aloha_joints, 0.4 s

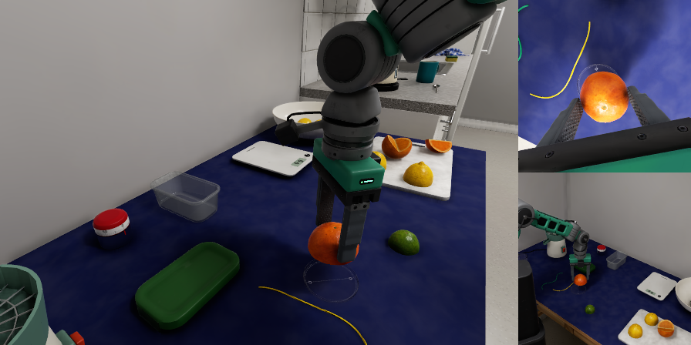R joints 72 10 16 105 1 50 -55, 190 -415 90, 0 -1 -100, -30 -95 1, 71. Torso joints 491. Camera 457 -169 388, -42 -77 -47, -87 49 -2
[1.263, 0.166, 0.273, 1.827, 0.009, 0.873, -0.966, 0.64, 0.491]

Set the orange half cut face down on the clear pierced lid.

[1.257, 0.161, 0.275, 1.837, 0.003, 0.871, -0.956, 0.61, 0.491]
